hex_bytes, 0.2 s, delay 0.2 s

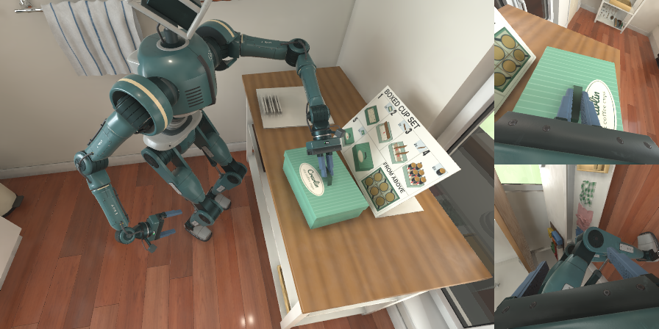R -313 1008 479, 71 50 49, -37 86 -34, 110. L 284 710 525, 16 65 -74, -96 -6 -27, 15. Base. Camera 1616, 0 78 62, 100 0 0

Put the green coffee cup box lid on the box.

8008008008008008000007D280B8228187FA817F00800800800
